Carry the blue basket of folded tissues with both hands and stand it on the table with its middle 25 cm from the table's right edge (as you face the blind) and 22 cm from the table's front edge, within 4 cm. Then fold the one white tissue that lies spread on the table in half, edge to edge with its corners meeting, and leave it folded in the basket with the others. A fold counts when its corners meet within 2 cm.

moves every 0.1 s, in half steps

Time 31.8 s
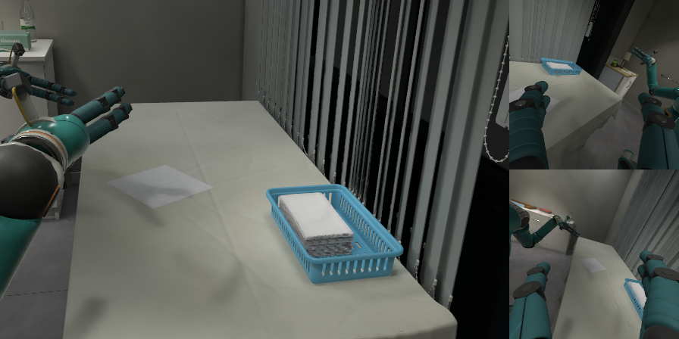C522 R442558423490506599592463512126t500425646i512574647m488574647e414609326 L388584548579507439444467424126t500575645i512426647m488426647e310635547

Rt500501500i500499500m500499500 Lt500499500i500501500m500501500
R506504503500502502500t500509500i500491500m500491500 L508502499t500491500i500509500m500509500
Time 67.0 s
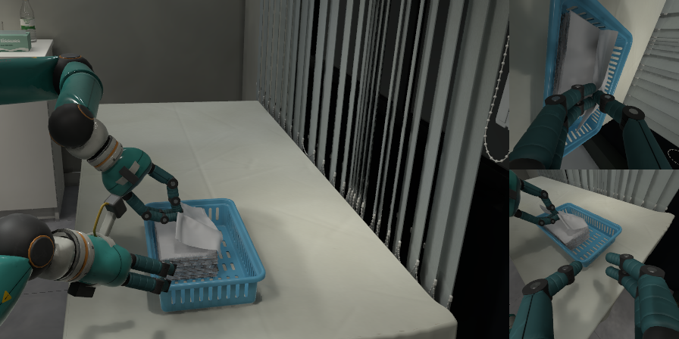C522 R466610422545553572585500447033t500474645i512524646m488525646e407605318 L465619482567572519564432535000t500506647i512495648m488495648e408573543

L486516495e500506498
L492512497500500498500e500500498
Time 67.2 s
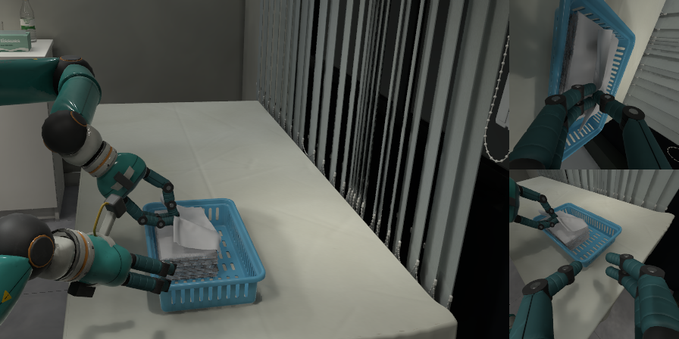C522 R466610422545553572585500447033t500474645i512524646m488525646e407605318 L464620481568571519563431535000t500506647i512495648m488495648e408574543

L496506500
hold
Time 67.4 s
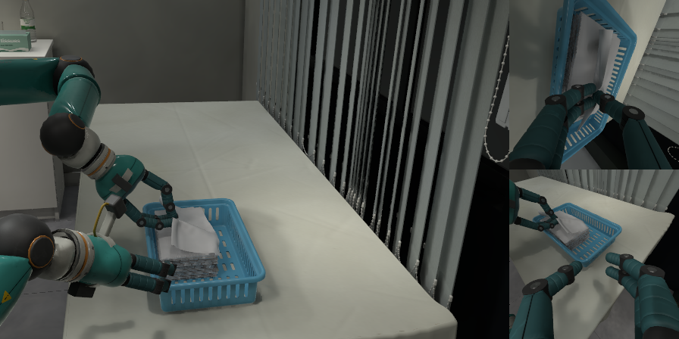C522 R466610422545553572585500447033t500474645i512524646m488524646e407605318 L464621481568571519563430535000t500506647i512495648m488495648e408574543

hold
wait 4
Lm500504498
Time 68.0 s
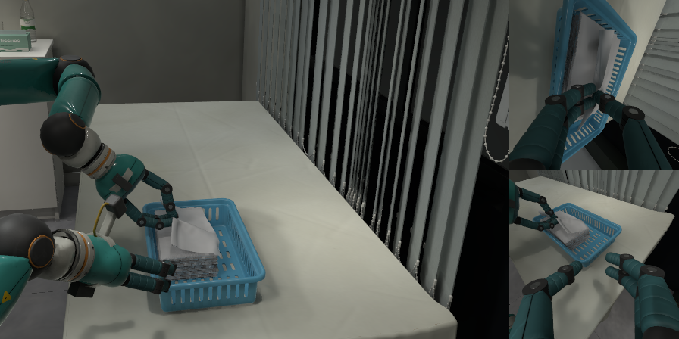C522 R466610422545553572585500447033t500474645i512524646m488525646e407605318 L464621481568571519563431535000t500506647i512495648m488495648e408574543

Lt500500498i500500498m500499498
Lt500507499i500493499m500493499
Lt500511499i500490499m500490499
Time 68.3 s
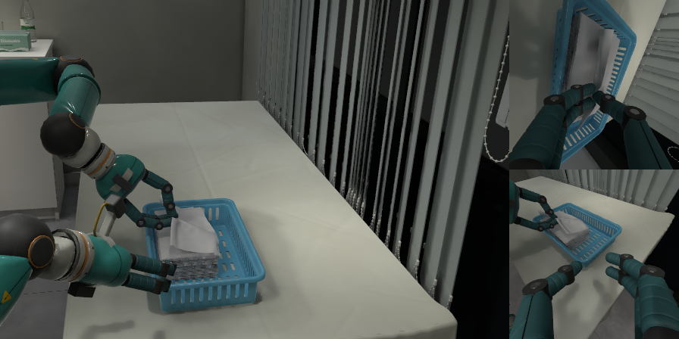C522 R466610422545553572585500447033t500474645i512524646m488524646e407605318 L464621481568571519563431535000t500507646i512494647m488493647e408574543

Lt500511500i500490500m500490500
Lt500506500m500494500
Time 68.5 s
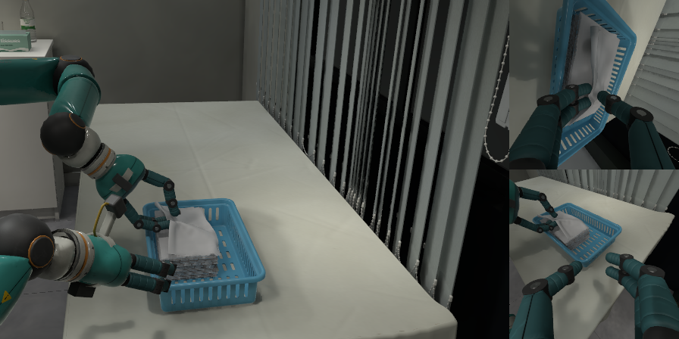C522 R466610422545553572585500447033t500474645i512524646m488524646e407605318 L464621481568571519563431535011t500515646i512487647m488487647e408574543

hold
hold
hold
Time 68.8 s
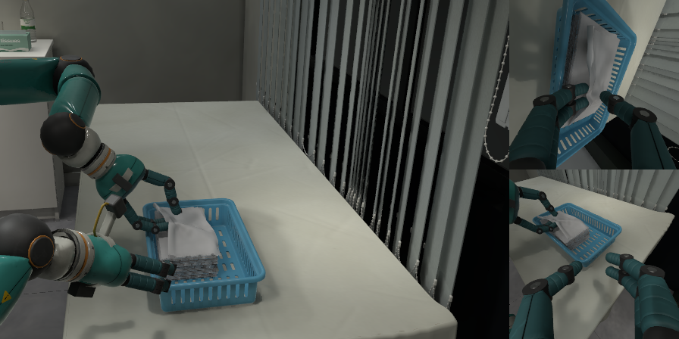C522 R466610422545553572585500447033t500474645i512524646m488525646e407605318 L464621481568571519563431535016t500517646i512484647m488484647e408574543

hold
L496500500500500504500
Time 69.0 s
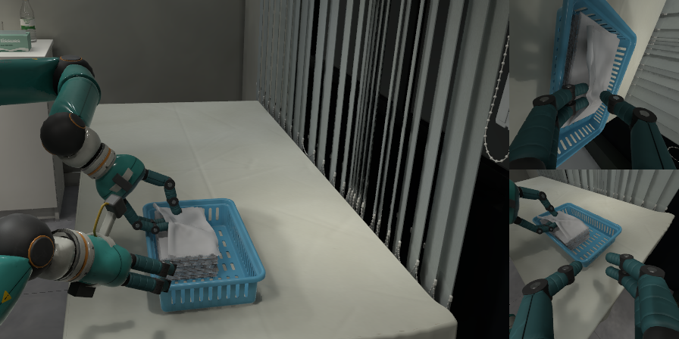C522 R466610422545553572585500447033t500474645i512524646m488524646e407605318 L464621481568571519563431535016t500517646i512484647m488484647e408574543

L492500497497500512500
L488498497496500516500
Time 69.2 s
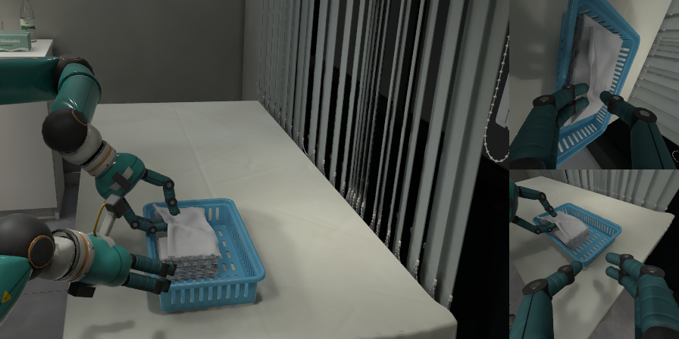C522 R466610422545553572585500447033t500474645i512524646m488524646e407605318 L463621481564575518567435536016t500517646i512484647m488484647e408573543

L482492496496500520500
L478484496496500520500
